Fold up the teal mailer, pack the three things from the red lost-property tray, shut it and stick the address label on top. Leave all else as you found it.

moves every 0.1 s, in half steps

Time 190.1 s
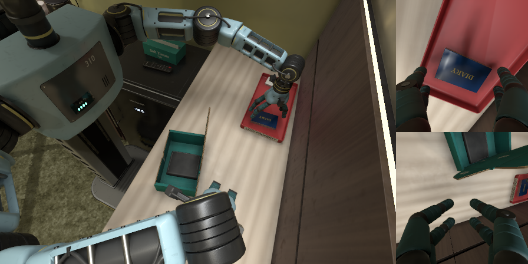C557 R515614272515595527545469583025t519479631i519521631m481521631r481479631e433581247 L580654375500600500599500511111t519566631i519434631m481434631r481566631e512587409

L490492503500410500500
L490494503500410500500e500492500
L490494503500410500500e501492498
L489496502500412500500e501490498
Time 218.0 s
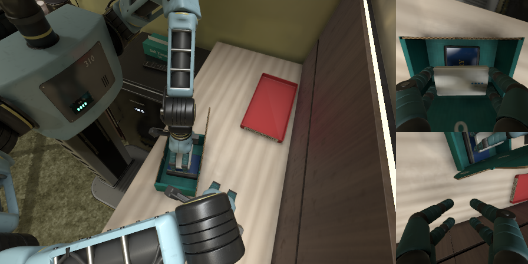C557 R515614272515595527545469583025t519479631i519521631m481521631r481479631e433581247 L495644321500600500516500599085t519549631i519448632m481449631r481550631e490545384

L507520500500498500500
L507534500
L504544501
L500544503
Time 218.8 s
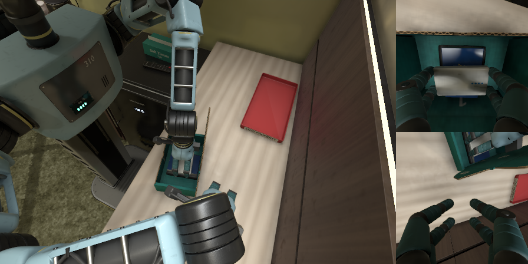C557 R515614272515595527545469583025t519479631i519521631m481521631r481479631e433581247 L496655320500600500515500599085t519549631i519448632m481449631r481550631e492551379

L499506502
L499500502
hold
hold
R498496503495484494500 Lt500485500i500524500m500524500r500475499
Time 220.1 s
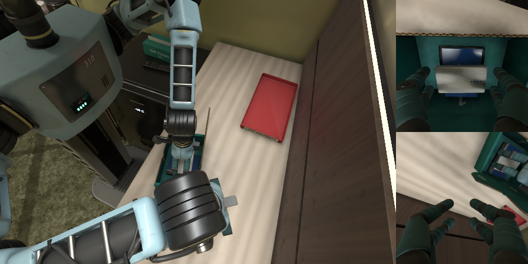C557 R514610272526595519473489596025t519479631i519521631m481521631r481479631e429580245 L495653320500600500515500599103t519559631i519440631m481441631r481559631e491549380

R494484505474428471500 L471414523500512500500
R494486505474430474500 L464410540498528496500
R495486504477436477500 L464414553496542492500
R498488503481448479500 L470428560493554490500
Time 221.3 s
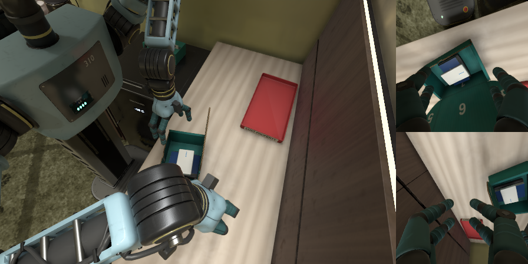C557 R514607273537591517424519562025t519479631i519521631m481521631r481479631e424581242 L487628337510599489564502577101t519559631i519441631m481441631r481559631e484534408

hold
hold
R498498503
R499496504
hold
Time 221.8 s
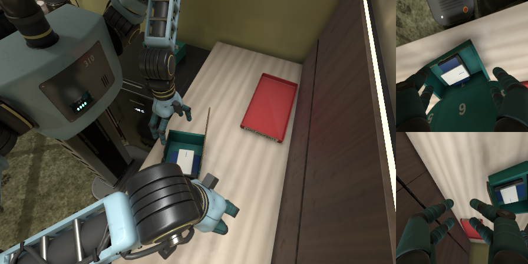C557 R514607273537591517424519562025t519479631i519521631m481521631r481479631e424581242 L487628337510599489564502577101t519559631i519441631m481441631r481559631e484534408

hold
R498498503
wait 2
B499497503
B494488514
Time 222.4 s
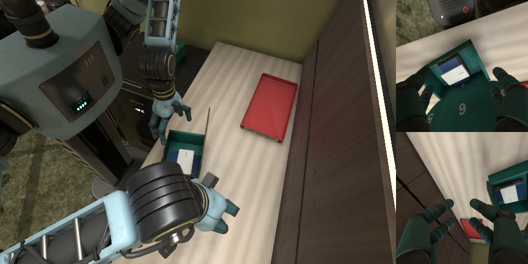C557 R514606273537591517424519562025t519479631i519521631m481521631r481479631e424581242 L487628337510599489564502577101t519559631i519441631m481441631r481559631e484534408

B489475528
B484463542
B480453552
B477446558
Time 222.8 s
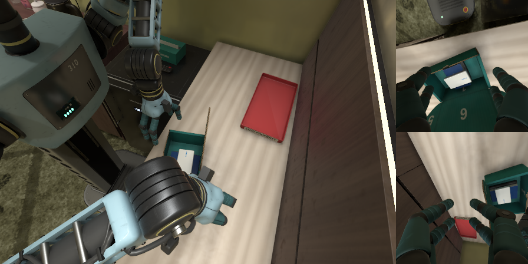C557 R512606276534591521417519553025t519479631i519521631m481521631r481479631e426581234 L477628337511599490554502584101t519559631i519441631m481441631r481559631e466534407

L497500498 B476444561
B477445561
B479450556
B482458547
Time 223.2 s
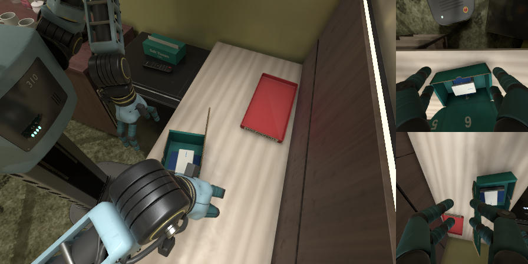C557 R507606279531591527410519539025t519479631i519521631m481521631r481479631e431581223 L463628333512599493540502592101t519559631i519441631m481441631r481559631e439534400

B487469535
B492481522
hold
hold
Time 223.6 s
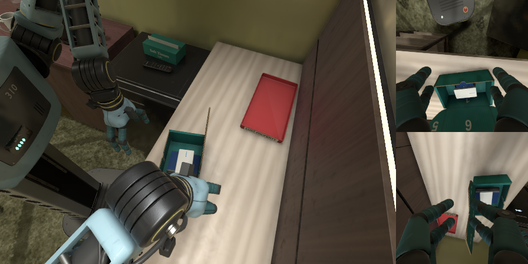C557 R505607280528591530406519530025t519479631i519521631m481521631r481479631e434581219 L456628329513599494531502595101t519559631i519441631m481441631r481559631e429534396

hold
hold
R493498495
hold
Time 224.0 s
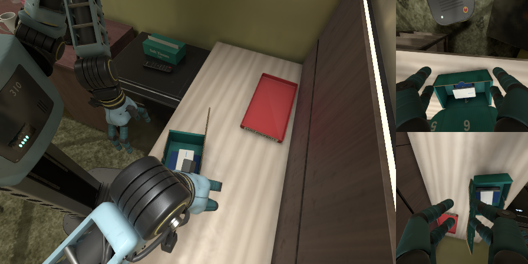C557 R505606281528591529407519530025t519479631i519521631m481521631r481479631e433581219 L457628330513599494532502595101t519559631i519441631m481441631r481559631e429534396

hold
hold
R499512519500502500500 L513496509500510497500t500498500i500503500m500502500r500498500
R498522530 L527492514499520494500t500488500i500512500m500512500r500488500
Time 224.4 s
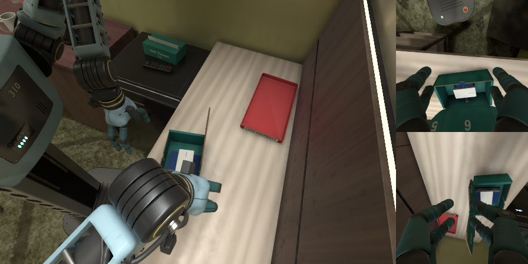C557 R505607281528591529407519531025t519479631i519521631m481521631r481479631e433581219 L457628330513599493533502594100t519558631i519442631m481441631r481559631e429534396

R499528536500504500500 L544486521499532492500i500512500
R498526533 L557484526497538490500t500489500i500512500m500512500r500489500
R498516523 L567480530497544488500t500489500i500512500m500511500r500489500e521544560
L573478532497544488500t500489500i500512500m500512500r500488500e524552563
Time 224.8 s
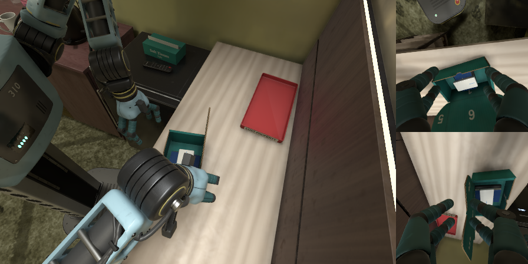C557 R505612286528591529407519532025t519479631i519521631m481521631r481479631e435583221 L467625334516598489553501585072t519544631i519456631m481455631r481546631e431538404

L576476532498546486500t500489500i500512500m500512500r500489500
L577476533499544487500t500488500i500512500m500512500r500489500
L577474530498544486500t500488500i500512500m500512500r500488500
L577474530498544486500t500488500i500512500m500512500r500488500
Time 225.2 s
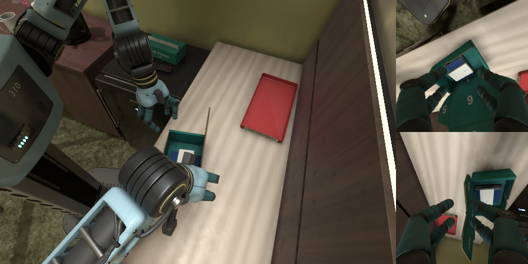C557 R505612287529591529407519532025t519479631i519521631m481521631r481479631e435583221 L481621340519597482574498568044t519529631i519469631m481468631r481533631e434547414

L578474529498546486500t500494500i500505500m500511500r500488500
L580476530498546486500t500495500i500505500m500506500r500494500
L579476527498546486500t500498500i500502500m500502500r500498500
L579476527498546486500t500494498i500508498m500506498r500494498
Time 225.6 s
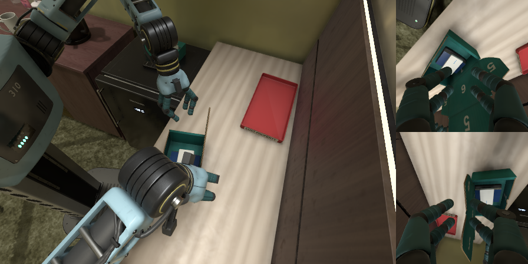C557 R505612287529591529407519532025t519479631i519521631m481521631r481479631e435583221 L495617344520595475589493545029t519522631i519476631m481477631r481523631e436553418

L577476523498548486500t500499500i500503500m500502500r500498500
L575480522498548486500
L567484516498546486500
L557488513498542486500
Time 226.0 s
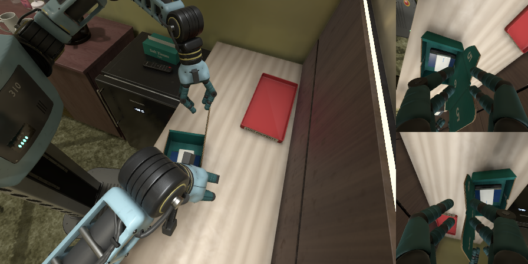C557 R505612287529591529407519532025t519479631i519521631m481521631r481479631e435583221 L508613348519593468597487518025t519521631i519479631m481479631r481521631e441559417

L543490509498534489500
L530492506499524492500
L518496503499514494500
hold
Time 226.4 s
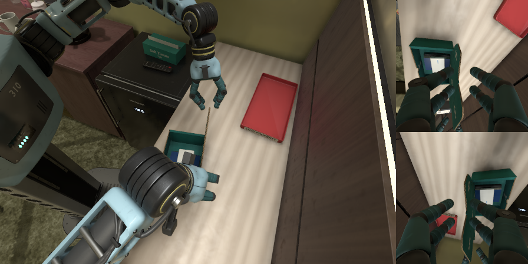C557 R505612287528591529407519532025t519479631i519521631m481521631r481479631e435583221 L515612349517592464598482502025t519521631i519479631m481479631r481521631e444562415

hold
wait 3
R498500499
L497498498
hold
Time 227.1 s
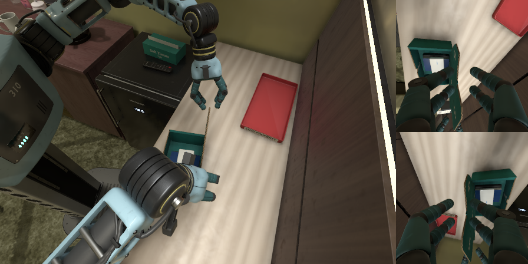C557 R505612287528591529407519532025t519479631i519521631m481521631r481479631e435583221 L515612349518591464598481500025t519521631i519479631m481479631r481521631e444562415

R498500499
L497498500
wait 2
R493514500502504501500t500504500i500495500m500494500r500505500 L494512501499498502500t500494500i500505500m500506500r500494500
R490528500503506502500 L492528501499494502500
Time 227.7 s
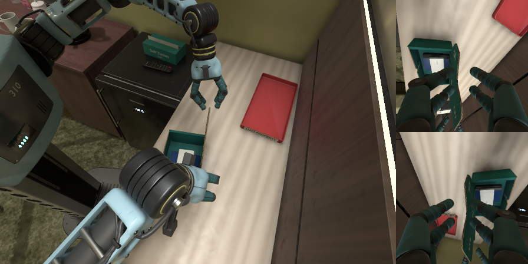C557 R505613287528591529407519533024t519480631i519520631m481520631r481480631e435583221 L515612349518591464598481501023t519520631i519480631m481480631r481520631e444562415

R493540500t500504500i500495500m500494500r500505500 L492542501t500494500i500505500m500506500r500494500
R496544499t500504500i500496500m500496500r500505500 L494544501t500498499i500502499m500502499r500498499e503510502
R497546500t500502500i500496499m500496499r500504499 L497546500t500494498i500508497m500508497r500492497e506510499
R497544500t500508497i500487495m500486495r500513495 L497546500t500499500i500501500m500501500r500499500
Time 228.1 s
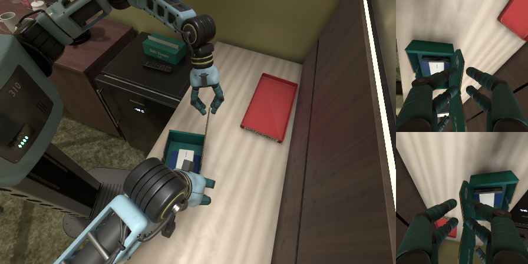C557 R505620287528591529408517535014t519485631i519514631m481514631r481486631e434587219 L515620350518591464598482503012t519513631i519485630m481486630r481514631e444564416

R498540499t500502499i500495498m500495498r500505498 L497542500t500496499i500505499m500506499r500494499
R498534499502502501500t500507498i500490496m500490496r500510496 L497534500499496502500t500496499i500506498m500506498r500494498
R494524501505518506500t500504499i500495498m500494498r500506498 L493522500495482507500t500501501i500499501m500498501r500501501
R489516502511536513500 L488510499492464514500t500503501
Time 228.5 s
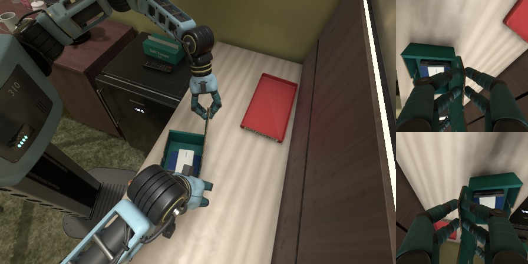C557 R504625287529591530409516538000t519489629i519505628m481507628r481492629e434589219 L514626350518591463598483506003t519510630i519491629m481491629r481509629e445566417

R485514504514550518500t500502500i500499500m500497500r500505499 L484504498490450520500t500504501i500496502r500505502
R484514506517558522500t500501500i500501501m500498500r500503499e500498497 L482502497490442525500r500502501
R484512508518562523500i500502501m500498500r500502500 L482502494489438526500t500501500
R485512511520564524500t501500500i500503501m500499500r500499500 L481500492487438525500
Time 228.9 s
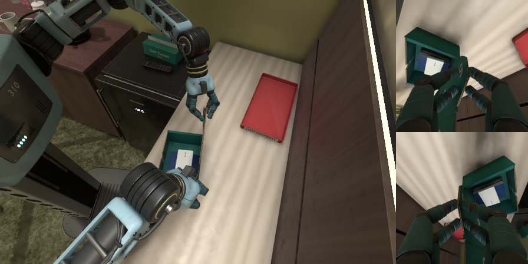C557 R502625288529591530421505562001t519489630i519505628m481508629r481493629e433589218 L512627350518591464594495534012t518515631i519487631m481487631r481513631e443564417

R486512512520564524500t500499500i500503501m500499500r500498501 L483500490487438525500t500499500e492480497
R488512513519564521500i500503501m500499500r500497501 L482500487487438525500t500497500e493480495
R488508516519564521500t500501500i500500501m500497499r500501500 L483500486489436526500m500501500e498490496
R488506516519564521500t500505499i500496499m500493498r500505498 L482500484489436526500t500496499e501498498
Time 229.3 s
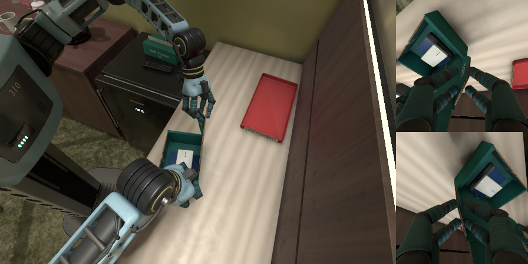C557 R500626290529591530454486588006t519487630i519508629m481510630r481491629e433589218 L508627348518591464570514570013t519516632i519487631m481486631r481513631e442561417

R490504517521564522500t500506498i500493497m500491497r500508497 L486500482487436525500t500496499e502494494
R493504517521564522500r500506498 L487500481487438525500t500496499m500502499e501492491
R494504518519564521500t500502499i500499499m500493498r500502499 L490500480487438525500t500496499e503498492
R497504518519564521500t500501500i500501500m500495499r500499500 L491500479487438525500t500496499e506502492
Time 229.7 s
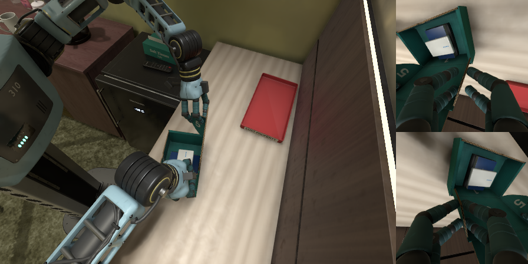C557 R498626294529591530492471595001t518488629i519505628m481510630r481495628e434589219 L506627345518591464537528589011t519514632i519487631m481486631r481513631e442560416

R499504519519564521500t500501500i500502501m500496499r500498501 L492500480487436525500
R499504519521564522500t500501500i500502501m500496499 L494500481487436525500
R502504518521564522500m500496499r500497502 L495498479487438525500
R503504517519562521500m500497499 L498498479487440525500
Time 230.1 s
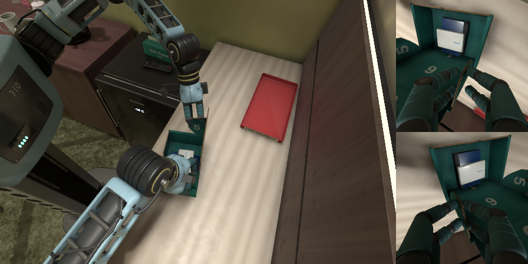C557 R499627296529591530527463589004t518487630i519507629m481511630r481493629e436589221 L506627342518591464501537593011t519514632i519487631m481486631r481513631e442559414

R504502515517554517500t501501500i500502500 L500498483489448522500
R502500514512542514500t501500500m500498499 L499498487493458517500t500496498m500502500
R500500507509526509500i500502501m500498500r500498500 L499498492496474509500
R498500503505510503500t500499500i500502501 L497498498498490503500
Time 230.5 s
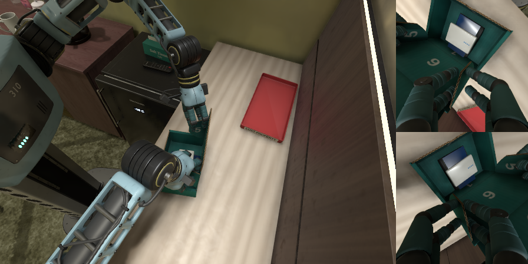C557 R500627299529591529556459572006t519487630i519509629m481511630r481491630e437590223 L506627339518591464468540586009t518513631i519487631m481486631r481513631e443557412

R495500497498488496500i500501501m500497499r500499500 L497500505501512496500
R493500493491470491500t500501499i500499499m500495498r500501499 L495500511505532489500t501498499m500503499
R492500487486456485500t500503500i500497499m500494498r500503499 L497500515508546481500
R492500484483448483500t500504499i500496498m500493497r500505498e493494490 L497498518511554478500
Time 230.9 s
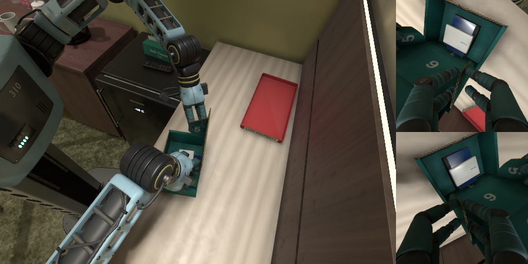C557 R499627298528591530544460580006t519487630i519509629m481510630r481491629e436590222 L506627341518591463483540590009t519512630i519487631m481486631r481513631e443558413

R493498483481444482500t500504499i500495498m500491497r500506498e493492490 L497498518512556477500t500499500m500503499
R496498482481442482500t500502499i500497499m500493497r500503499 L498498516512556477500
R496498482483442483500t500499500i500501500m500496498r500499500 L501498516512556477500
R498498482484442481500t500498501i500502501m499498499r500498501 L503498517512558477500t500500501m500504498
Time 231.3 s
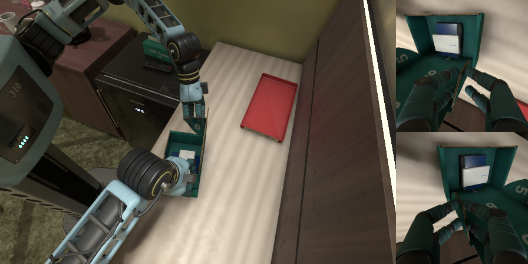C557 R498627295528591530509467594002t519489629i519507629m481510630r481493629e435589220 L506627343518591464520533592008t519511630i519487631m481486632r481513631e442561416

R500498483484444481500t500498501i500503501m499499499r500498501 L506498516511558478500t500501501
R502498484484446481500m499497499 L506498516511556478500
R500498486484452484500t500501500i500501501 L507498515510548480500t499501500
R501498488488462486500t500501500 L505498511507536483500m500503499
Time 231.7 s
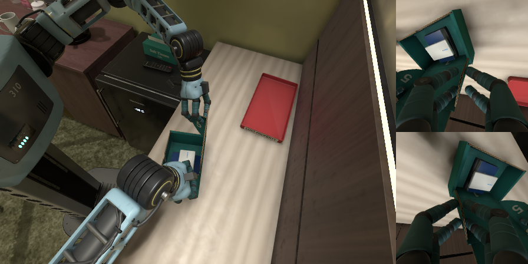C557 R499627292528591530475477594006t519487630i519509629m481510630r481491630e433590219 L507627346518591463553522582009t519512631i519487631m481487631r481513631e442564419

R500498493491476491500 L503498507504522491500t499501500
Rm499498499 Lt500501500
Ri500501500
Rt500499501m499499500r500499501
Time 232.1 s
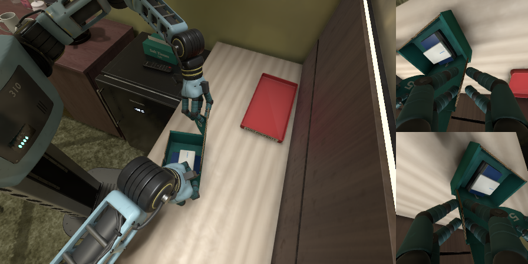C557 R499627291528591530464481591006t519488630i519509630m481510630r481491630e433590218 L508627347518591463562518576010t518513631i519487631m481487631r481513631e442565419

Rm499500500
R497494500t500499500r500498500 L496494499t500506500i500494500m500496500r500506500
R496470499t500498500i500504501m500503500r500496500 L496462499t500513500i500488500m500488500r500512500
R496442499t500494500i500508501m500508501r500492501e504474505 L496428499m500486500e497488498
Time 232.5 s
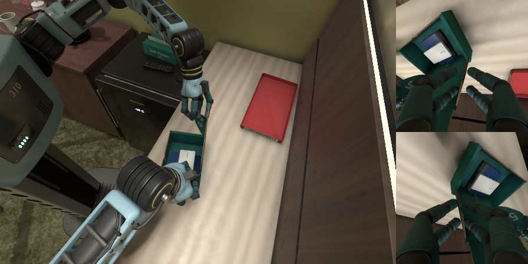C557 R499626291528591530464481592008t519486631i519511630m481510631r481489630e433589219 L508625347518591464562519577020t518519631i519482631m481484631r481518631e442564419

R494418501498494499500t500492500i500511501m500511500r500489501e507462510 L494420501t500506500m500490500e490470493
R496406502497482498500m500510500 L496436502499498502500e494476491
R501406506489460495500m500506500 L503462512493484517500m500499500
R506412512483438493500 L513484524487470535500
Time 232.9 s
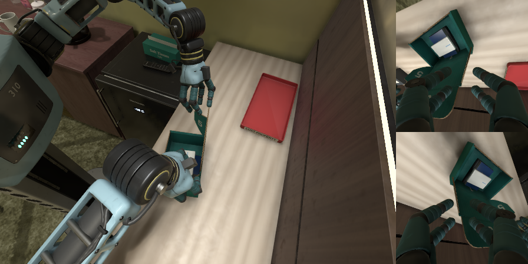C557 R499611291526592530455484588026t519479631i519521631m481521631r481479631e435583221 L507614347517591463559521578034t518525631i519475631m481475631r481525631e440560418

R513424524478424489500 L524502532481456550500
R519436538478418489500 L533514533478448558500
R525446557477418488500 L538522530477444563500
R531456576478420489500 L539528525476444564500
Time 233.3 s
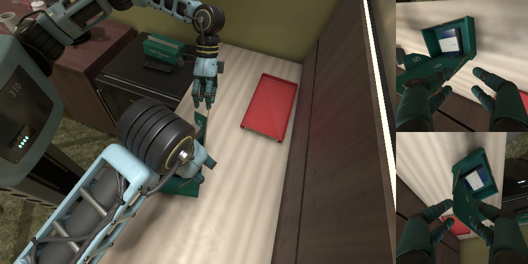C557 R502599297518594528419497559027t519478631i519522631m481522631r481478631e441576232 L513615353498589454523545586034t518525631i519475631m481475631r481525631e445565415

R535468592481428489500 L539534518476444564500
R536478597483440490500 L535538513476444564500
R528486584487456491500 L530540506476444561500
R520492561492472494500 L522538501478448558500
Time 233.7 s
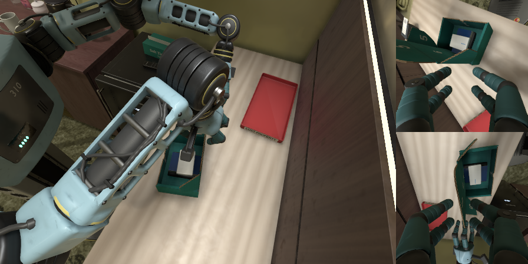C557 R509594313512596524403506523027t519478631i519522631m481522631r481478631e447571254 L519621355483577438474557578034t518525631i519475631m481475631r481525631e453575406

R510496534496484495500 L512530497482456546500
L505522493487468535500
L499512494493480520500
hold
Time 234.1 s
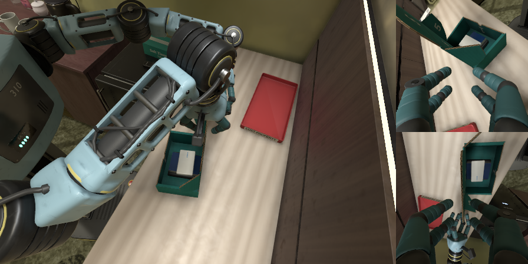C557 R510594317512597523402508516027t519478631i519522631m481522631r481478631e447569261 L521626355481566428445554564034t518525631i519475631m481475631r481525631e455583402

L497500498499498502500
hold
hold
hold
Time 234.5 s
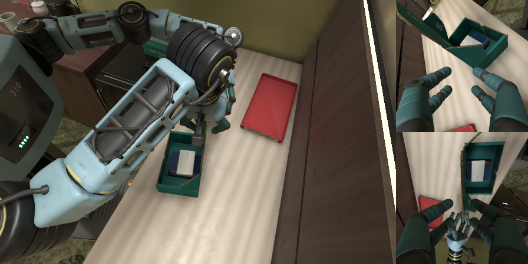C557 R510594317512597523402508516027t519478631i519522631m481522631r481478631e447569261 L522626355481566427444553563034t518525631i519475631m481475631r481525631e455583402

hold
hold
L494498498
R496498495 L492498497
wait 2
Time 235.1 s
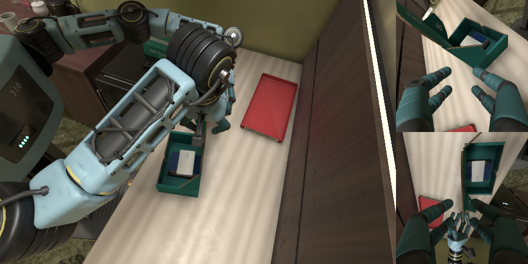C557 R510594317512597523402508516027t519478631i519522631m481522631r481478631e447569260 L521626355481566427444554563034t518525631i519475631m481475631r481525631e455583402

hold
hold
R497508498t500505500i500495500m500495500r500506500e500498500
R497518498
R497524498i500495500m500495500
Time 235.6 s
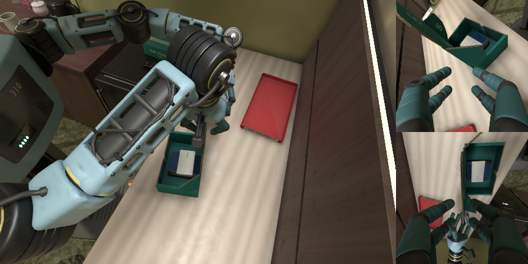C557 R510594317512597523402508516023t519480631i519520631m481520631r481481631e447569260 L521626354481566427444554563034t518525631i519475631m481475631r481525631e455583402

R497526498500498500500t500505500i500495500m500495500r500506500
R497524498i500495500m500495500r500506500
R497518498t500504500i500495500m500495500r500506500
R497512498t500505500i500495500m500495500r500506500
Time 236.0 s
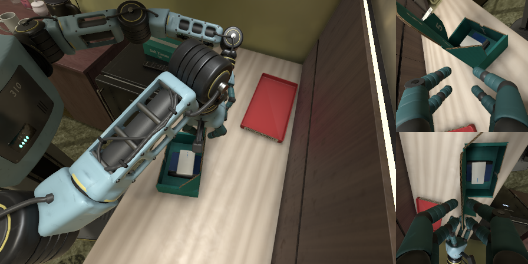C557 R510599317512597523402508515011t519486631i519513631m481513631r481488631e448572258 L521626354481566427444554563034t518525631i519475631m481475631r481525631e455583402

Ri500495500m500495500r500506500
Rt500505500i500495500m500495500r500506500
R494498498500500497500t500505500i500495500m500495500
R476498503498500489500t500505500i500495500m500495500
